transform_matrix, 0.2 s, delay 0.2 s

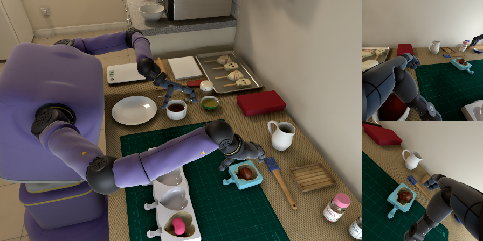R 701 -487 136, 1 1 -100, 100 8 1, 83, tips 17 -22 98, 26 103 100, 7 103 100. L 593 -142 113, 5 -70 -71, -100 -7 0, 83, tips 17 25 96, 26 -105 98, 7 -105 98. Camera 409 -924 768, 17 72 -68, 97 -24 0
right matrix: -0.082 0.997 0.010 0.701 0.997 0.082 0.009 -0.487 0.008 0.010 -1.000 0.136; gripper: 0.083; thumb: 0.017 -0.022 0.098; index: 0.026 0.103 0.100; middle: 0.007 0.103 0.100
left matrix: 0.048 -0.998 0.051 0.593 -0.712 -0.070 -0.699 -0.142 0.701 -0.002 -0.714 0.113; gripper: 0.083; thumb: 0.017 0.025 0.096; index: 0.026 -0.105 0.098; middle: 0.007 -0.105 0.098

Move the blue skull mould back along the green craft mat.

right matrix: -0.083 0.997 0.006 0.696 0.997 0.083 0.010 -0.487 0.010 0.007 -1.000 0.142
left matrix: 0.049 -0.998 0.051 0.594 -0.712 -0.070 -0.699 -0.142 0.701 -0.002 -0.714 0.113; thumb: 0.016 0.025 0.096
